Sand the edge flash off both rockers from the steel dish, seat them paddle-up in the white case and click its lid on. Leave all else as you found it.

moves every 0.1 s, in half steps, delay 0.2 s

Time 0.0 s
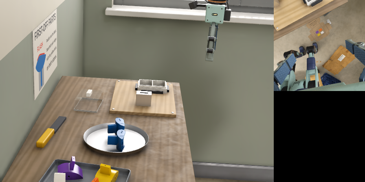C521 R571609635501600500521500598138e612494572

hold
B501502500
B505507500
B509514500
B514520500
B517526500
B520530500
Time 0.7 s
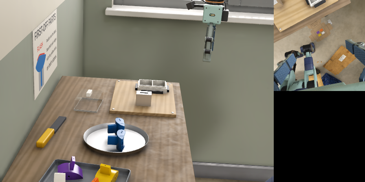C521 R567609631500600500521500598138e609494570

B522533500
B522534501
B522533501
B521531500
B519528500
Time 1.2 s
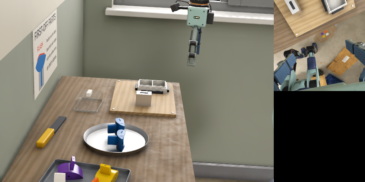C521 R552609617501600500521500598138e595494556

B515523500
B511517500
B507511500
hold
hold
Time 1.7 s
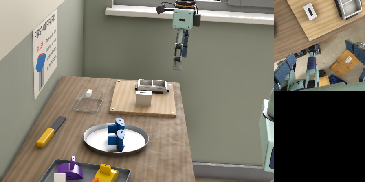C521 R541609606501600500521500598138e583494544

hold
hold
hold
R493504492498512501460
R484506482498528501460
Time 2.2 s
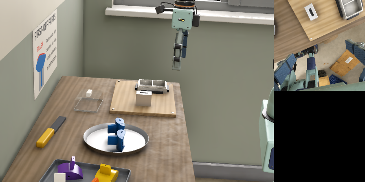C521 R541609605501600500521500598138e582494543

R471512467498548504460
R459516453497568505460
R453520443492584507460
R447522440492592507473
R446524438491594508500
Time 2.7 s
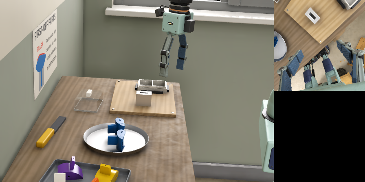C521 R533612597497600498560503580094e580494541

R445524437490596506500
R446522438487596506500
R445522437485594507500
R446520438484594506500
R446520438483594504500
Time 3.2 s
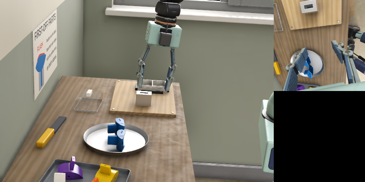C521 R518618580488599496599512502074e575494535

R445520437480594504500
R446520438479592503500
R451522444480586504500
R457522450483576504500
R468516464486554502500
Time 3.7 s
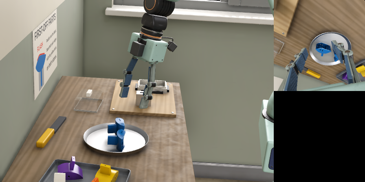C521 R504624562480598493563507423074e569495529

R479510476490534501500
R491504489496516501500
R499502496498506501500
hold
hold
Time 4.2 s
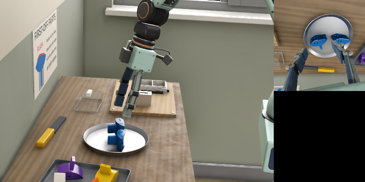C521 R497627555476597492530500405074e564497525

R501506502500496500495
R503514503500494500500
R505524506500494500500
R505530506500492500500
R503534503
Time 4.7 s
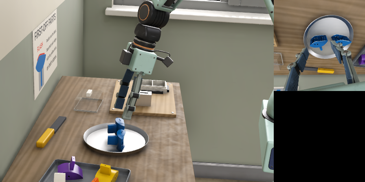C521 R498629555476597492532500405069e563497526

R497534500500496500500
R496530498
R496526498
R494520500
R496512498
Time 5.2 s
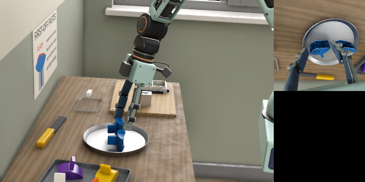C521 R498638556476597490536500407069e558501530

R499506498
hold
hold
R500498500500500500460
R500498500500500500460
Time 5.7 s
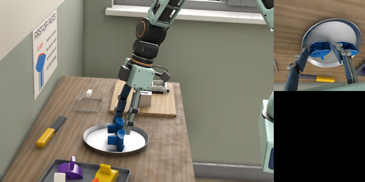C521 R497641555476597490536500407069e556503531

R500500500500500500460
R500500500500500500490
R500500500500500500490
R500500500500500500490
hold
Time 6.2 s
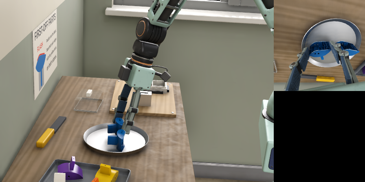C521 R497640555476597490536500407061e556503531

R500494500
R500484500
R500470500
R499460498
R499454498
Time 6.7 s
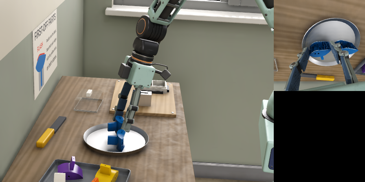C521 R497638555476597490536500407061e557502531

R502456499
R500466500
R500480500
R500490500
hold
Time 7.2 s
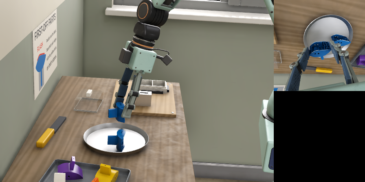C521 R497627555476597491536500407061e563497526

hold
hold
R502496509503486503500
R507488520507470505500
R516476537512450505500
R521466548518432505500
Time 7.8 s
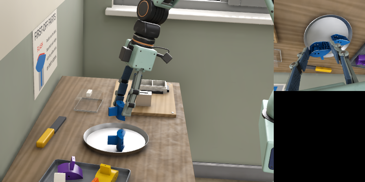C521 R497626556476597490540501408061e565497526

R526466560521416506500
R528472566522408507500
R526480570524402509500
R528488569525402510500
R529494570526402512500
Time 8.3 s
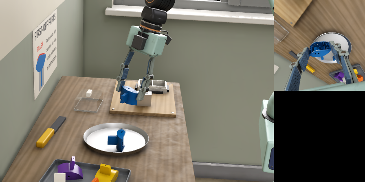C521 R503618570476597490587517455061e571495533

R529496567527406513500
R525498563528416520500
R522498555531428529500
R518500545530444535500
R515500535529460536500
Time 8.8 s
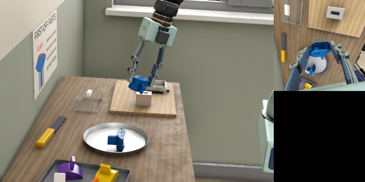C521 R510616589471595491585530543061e576496543

R512502529527468534500
R512502529527470534500
R511506528527476534500
R511506525529480536500e561518555
R510508523530480535500
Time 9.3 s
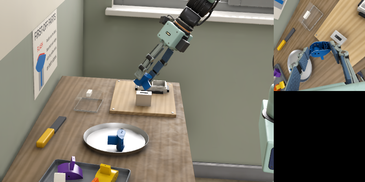C521 R514617598443582499549535580061e589495551

R511506525530480535500
R510510526534478542500
R509512532539478545500
R512516532539480545500
R510520526536482538500
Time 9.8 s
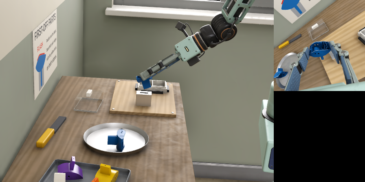C521 R516618605418556505521523595061e604504569

R507522518526486527500
R504518507513492515500
R501512502505498506500
hold
hold
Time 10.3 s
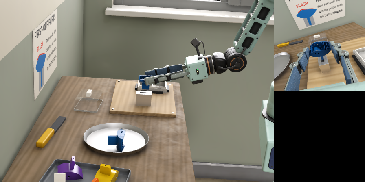C521 R519623611404527503504501600061e613524589

hold
R497502500
R493504498500498500500
R492504497
R495508497e483506504
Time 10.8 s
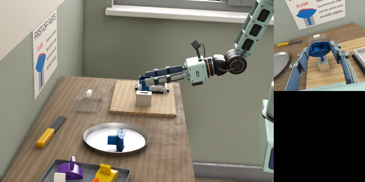C521 R519624611404526504504500600061e613525589

R497512497e454500503
R500512500501500502500e436496500
R498510501e438498499
R498510501e443500499
R498510501e448502498
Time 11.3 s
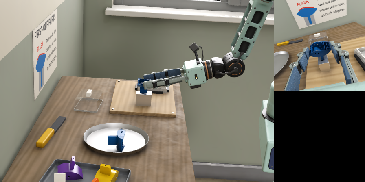C521 R517626611403525503503500600061e605526590

R498512501e457506500
R500512503e460508500
R500512503e463510500
R498512501e466510500
R498514501e469510501
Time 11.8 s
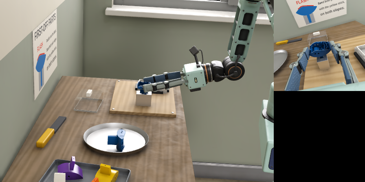C521 R517629611403525503503500600061e592527590

R500514503e469512501
R500512503e473512500
R500500500e503498500
R498496501
hold
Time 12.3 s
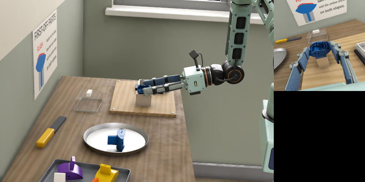C521 R517632610403525502502500600061e583529589

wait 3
R500500503
R500502503
hold
R500504503
hold
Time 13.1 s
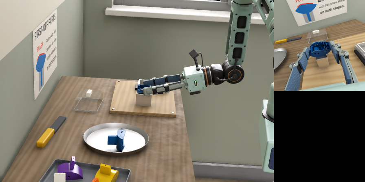C521 R517631610403525502502500600061e585529590

R500504503502500499519e492502499
hold
hold
hold
hold
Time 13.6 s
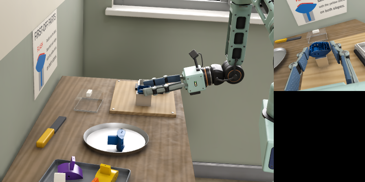C521 R517632611403525502502500600067e584529590

hold
R500498500
R503488500
R504478499499502498500
R495466494501502492500
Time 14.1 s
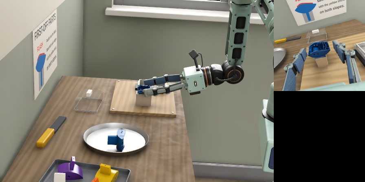C521 R517632611403525502502500600080e584529590

R477460486501502480500
R447466472500506463500
R422476465499510450500
R409486457500510445500
R407492454498510440500
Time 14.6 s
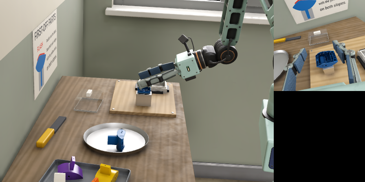C521 R510623607411544506506499600080e580513575

R423494461499510448500
R446494475501512462500
R461496483500512473500e470496457
R461498483499510477500e454504450
R459496480497510479500
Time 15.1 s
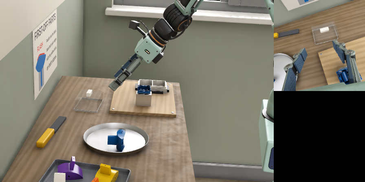C521 R490622596440579513513494599080e572499549

R463498479496512477500
R462500475496518474500e431522430
R458500470495526473500
R457500469493530471500
R454500466493534471500
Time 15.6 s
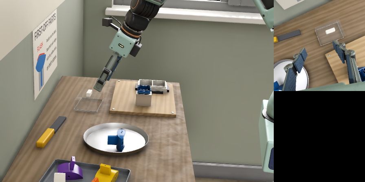C521 R479621590462591516525493597080e556502532

R446500454492550473500
R435500437490570474500
R427504423491584484500
R429510416493590495466
R435516411497590505500
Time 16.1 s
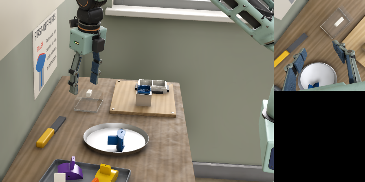C521 R465621578496598519565489575080e534521513

R441524411501586513500
R449532420500578516500e479554460
R459536432499568514500
R470532447499552511500
R480522465501534507500
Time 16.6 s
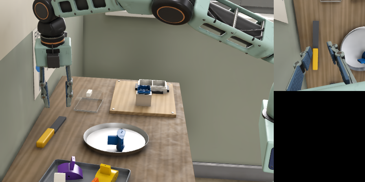C521 R449627555504598517600495506046e523541503

R489512481501520504500
hold
hold
R500500500498500501496
R500506500
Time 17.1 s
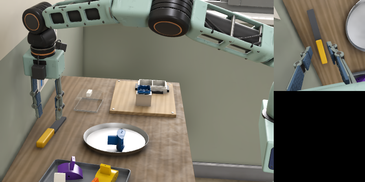C521 R445631549504598517598499482046e521547499

R500514503
R498526504500498500500
R500536506
R501540504
R500538503
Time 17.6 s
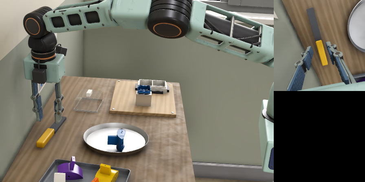C521 R445635549503599517598500483042e521548499

R501534502
R500528500
R500520500
R500514500
hold
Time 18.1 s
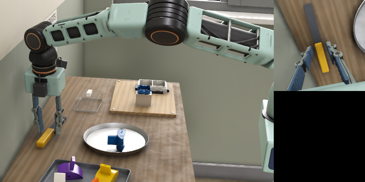C521 R445644549503599517599500483042e519552500

hold
R500500500500500500460
R500500500500500500460
R500500500500500500460
R500498500500500500466
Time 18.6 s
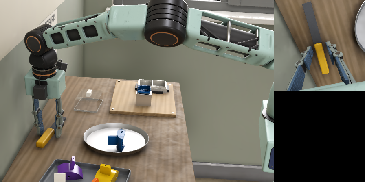C521 R445645549503599517598500483039e519553500

hold
hold
hold
R500492500
R500480500
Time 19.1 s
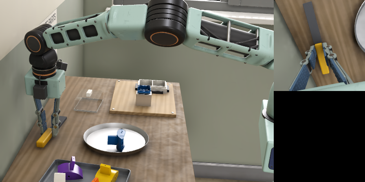C521 R445645549503599517598500483021e519553500

R500464500
R500452500
R500446500
R500450500e507482499
R500460500e506488498
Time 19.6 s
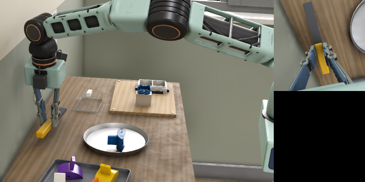C521 R445637550503599517599500483021e520549500

R500476500
R500488500
R500496500
hold
hold
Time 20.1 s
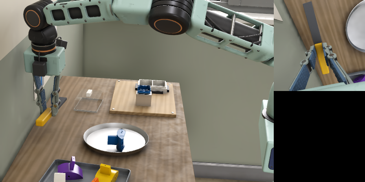C521 R445629550503599517598500483021e521546500

R511492509497492500500
R525482523496484501500
R547468541493472501500
R566460554492460499500
R583460571490452498500
R594466577489446499500
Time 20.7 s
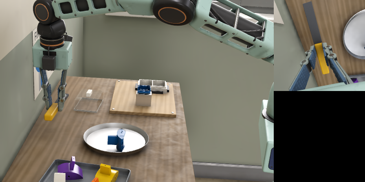C521 R450625554501599514600500495021e524538501

R598476582487440501500e546428558
R599484583489438502500e544440565
R600492585490438504500e546448574
R602494586491438505500e547458578
R602498584491438508500e546468580
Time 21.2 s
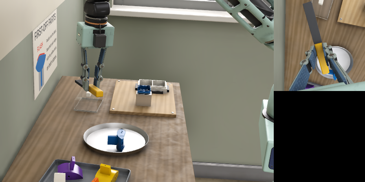C521 R475618575495600501589504546021e537517515

R601502582492438509500e543478582
R598506582494438511500e540488582
R595508579495442512500e537498579
R587510573495446512500
R580512568498450513500
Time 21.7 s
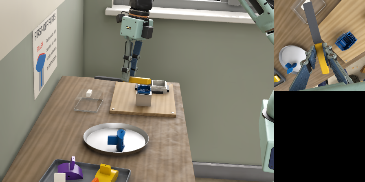C521 R503617598488599488548516586021e549509537

R566516554498460510500
R548518540499470508500
R529522525500482506500
R515522511500492503500
R504518505
